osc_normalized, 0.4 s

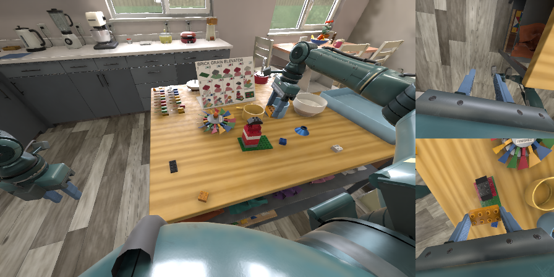R 496 -457 1014, 4 17 -98, 95 -32 -2, 62. L 417 295 930, 0 1 -100, -17 -99 -1, 41. Base. Head -20 44. Camera 106 -28 1337, 68 -25 -69, -34 -94 0

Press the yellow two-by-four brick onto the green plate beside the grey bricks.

[0.024, -0.152, -0.519, -0.004, -0.002, 0.117, 0.05, 0.000, 0.000, 0.000, 0.000, 0.000, 0.000, 0.25, 0.000, 0.000, 0.000, 0.000, 0.000]
